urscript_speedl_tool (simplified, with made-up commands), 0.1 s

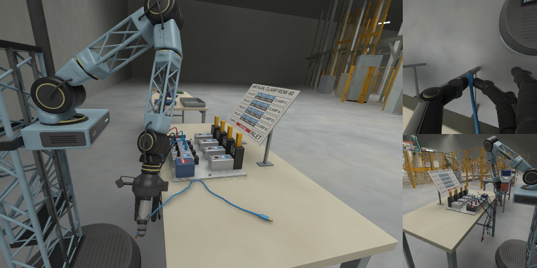R -164 494 472, -6 91 -40, -17 38 91, 6, tips 0 -14 175, 30 95 177, 0 15 177, -30 95 176. Base. Camera 1309, 2 32 95, 100 -5 0

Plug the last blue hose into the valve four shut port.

speedl(in_tool([0.029, -0.043, -0.083, 0.00, 0.00, 0.00]), a=5)
rq_move(255)
set_thumb([0.000, 0.000, 0.000])
set_index([0.000, 0.000, 0.000])
set_middle([0.000, 0.000, 0.000])
set_ring([0.000, 0.000, 0.000])
set_base([0.000, 0.000, 0.00])
